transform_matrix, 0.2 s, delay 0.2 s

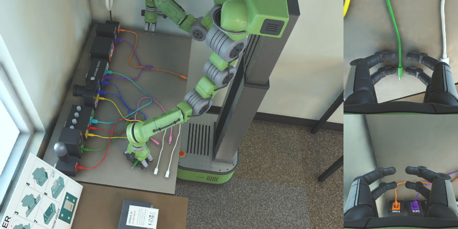R 423 -311 74, 0 0 -100, 0 100 0, 18, tips 18 -17 131, 18 17 131, -18 17 131, -18 -17 131. L 359 460 -3, 0 0 -100, -89 46 0, 19, tips 18 18 130, 18 -18 130, -18 -18 130, -18 18 130. Base. Camera 240 1101 1337, 0 -57 -82, -99 -11 8
right matrix: -1.000 -0.001 0.004 0.423 -0.001 1.000 0.002 -0.311 -0.004 0.002 -1.000 0.074; gripper: 0.018; thumb: 0.018 -0.017 0.131; index: 0.018 0.017 0.131; middle: -0.018 0.017 0.131; ring: -0.018 -0.017 0.131
left matrix: -0.459 -0.888 0.001 0.359 -0.888 0.459 -0.001 0.460 0.000 -0.001 -1.000 -0.003; gripper: 0.019; thumb: 0.018 0.018 0.130; index: 0.018 -0.018 0.130; middle: -0.018 -0.018 0.130; ring: -0.018 0.018 0.130
base: 0.000 0.000 0.000

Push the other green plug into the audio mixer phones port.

right matrix: -1.000 -0.001 0.004 0.423 -0.001 1.000 0.003 -0.310 -0.004 0.003 -1.000 0.074; gripper: 0.017; index: 0.018 0.017 0.130; ring: -0.018 -0.017 0.130
left matrix: -0.460 -0.888 0.000 0.359 -0.888 0.460 -0.001 0.459 0.001 0.000 -1.000 -0.006; gripper: 0.009; thumb: 0.018 0.013 0.130; index: 0.018 -0.012 0.130; middle: -0.018 -0.013 0.130; ring: -0.018 0.013 0.130
